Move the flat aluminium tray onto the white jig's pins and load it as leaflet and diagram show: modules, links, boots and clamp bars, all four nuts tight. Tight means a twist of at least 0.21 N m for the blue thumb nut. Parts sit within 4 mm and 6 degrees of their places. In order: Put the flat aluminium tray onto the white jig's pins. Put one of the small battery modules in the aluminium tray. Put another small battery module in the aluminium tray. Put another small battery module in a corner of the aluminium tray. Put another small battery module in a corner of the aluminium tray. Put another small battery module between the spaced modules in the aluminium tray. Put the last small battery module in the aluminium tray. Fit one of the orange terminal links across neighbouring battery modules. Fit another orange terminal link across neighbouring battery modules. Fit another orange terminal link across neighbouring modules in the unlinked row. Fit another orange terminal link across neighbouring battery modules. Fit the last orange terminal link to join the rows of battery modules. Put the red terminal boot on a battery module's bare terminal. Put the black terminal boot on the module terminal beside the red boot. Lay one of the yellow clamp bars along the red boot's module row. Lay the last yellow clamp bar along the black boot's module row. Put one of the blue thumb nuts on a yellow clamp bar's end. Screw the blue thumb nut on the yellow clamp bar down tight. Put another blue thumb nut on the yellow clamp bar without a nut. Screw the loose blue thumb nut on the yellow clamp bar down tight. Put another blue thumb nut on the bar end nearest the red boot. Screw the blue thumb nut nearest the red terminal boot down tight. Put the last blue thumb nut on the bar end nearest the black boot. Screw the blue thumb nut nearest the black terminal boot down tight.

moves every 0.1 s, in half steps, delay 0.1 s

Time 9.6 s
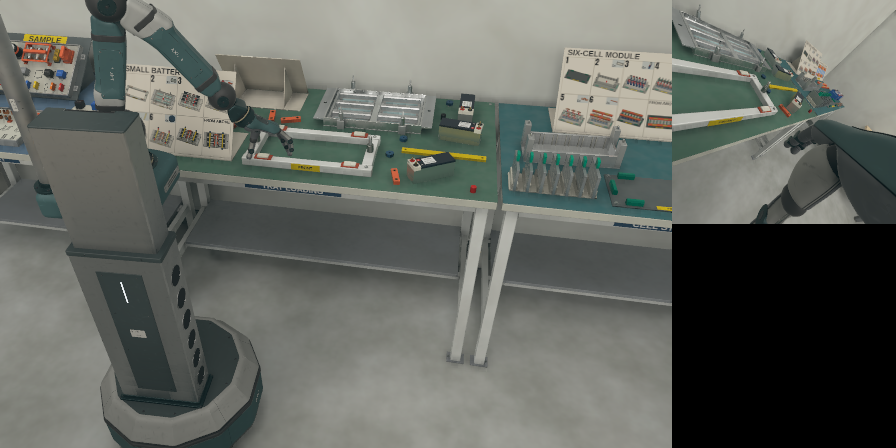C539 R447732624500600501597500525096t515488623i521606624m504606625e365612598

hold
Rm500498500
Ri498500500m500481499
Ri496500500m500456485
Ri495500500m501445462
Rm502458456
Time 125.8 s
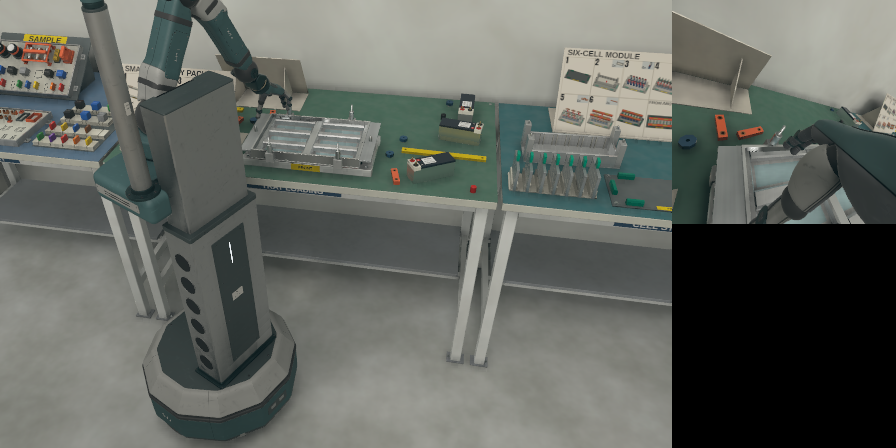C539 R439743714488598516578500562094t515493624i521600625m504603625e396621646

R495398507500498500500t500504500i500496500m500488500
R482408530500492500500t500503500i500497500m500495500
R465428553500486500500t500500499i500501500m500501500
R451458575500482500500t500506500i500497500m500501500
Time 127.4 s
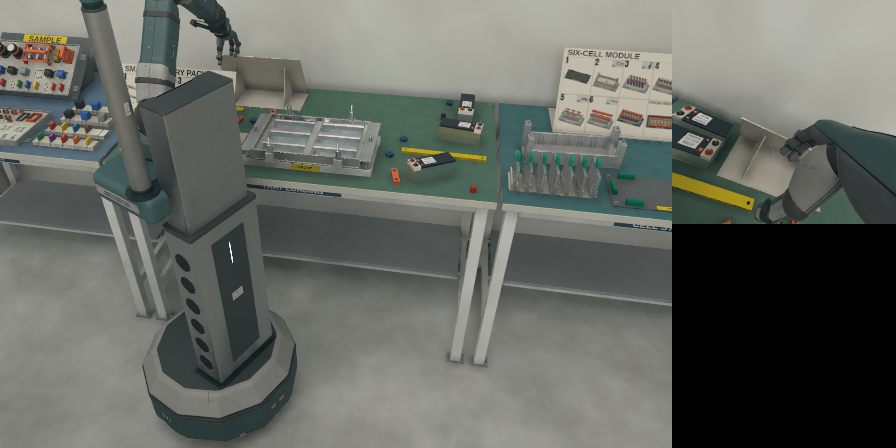C539 R389719773482598507539500592068t515505625i521588626m504589625e379627664

R402500557502482501500
R399502558502482501500
R400502557500484500500
R402504557502484501500
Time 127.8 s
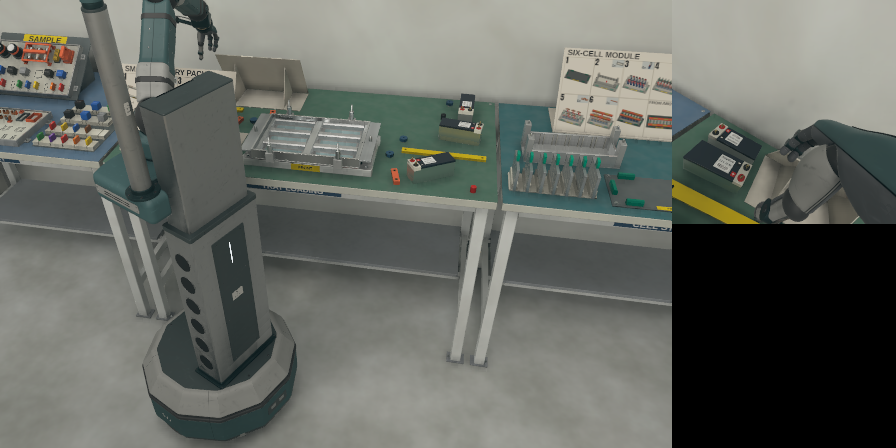C539 R368719785481598505526501596068t515505625i521588626m504589625e373634673

R407512555502486501500
R424542544502490501500
R446576531502492501500
R471596515
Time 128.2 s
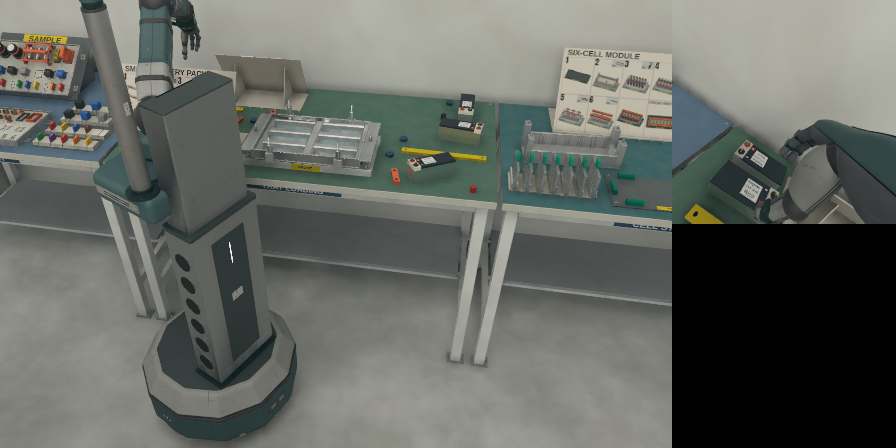C539 R353726795481598503518500598068t515505625i521588626m504589625e368642680

R490600505
R498582499
R501560498
R501532498
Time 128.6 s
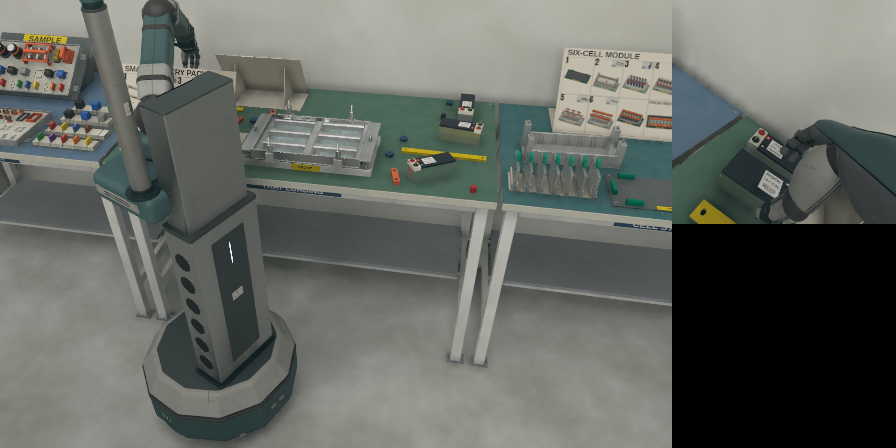C539 R350746796480598504517500599068t515505625i521588626m504589625e366653688

R501510498
hold
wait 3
R499500502
hold
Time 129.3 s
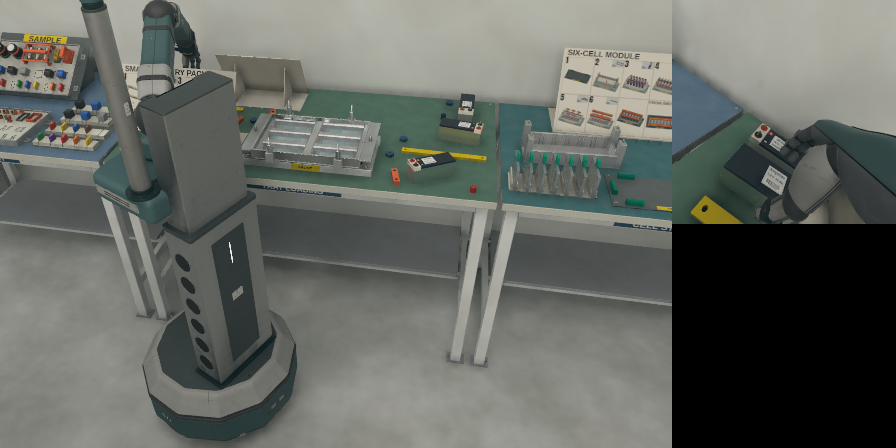C539 R351747796480598504517500599068t515505625i521588626m504589625e366653688

hold
hold
R500514504513498500500t500502500i500499500m500499500
R502528511523498500500t500509500i499495500m500497500
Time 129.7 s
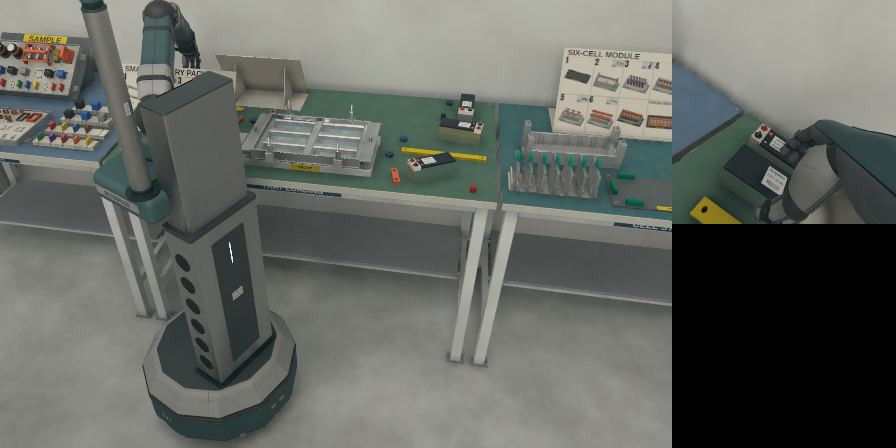C539 R350748796480598507517496598068t515505625i521588626m504589625e366653688

R502534511530498500500t500503500i500499500m500499500
R502532511530498500500t500510500i500494500m500496500
R501530509528498500500t500497500i500501500m500499500
R501530509523498500500
